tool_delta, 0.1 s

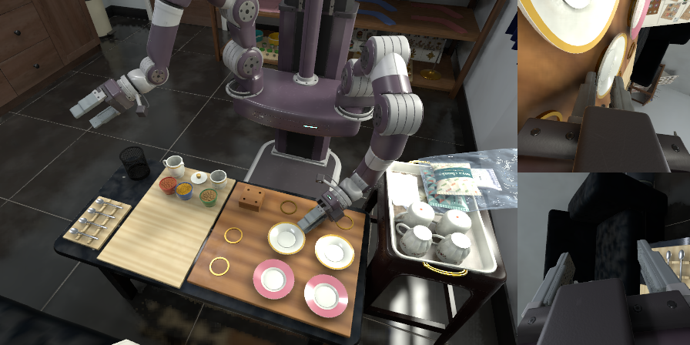R -475 505 686, -80 34 -50, -2 81 58, 85. L 128 779 511, -79 43 -44, -37 -90 -21, 22. Base. Camera 822, -1 73 69, 100 1 0

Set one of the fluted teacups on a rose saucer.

R500500500500500500500 L494522477501502501511 B500500500
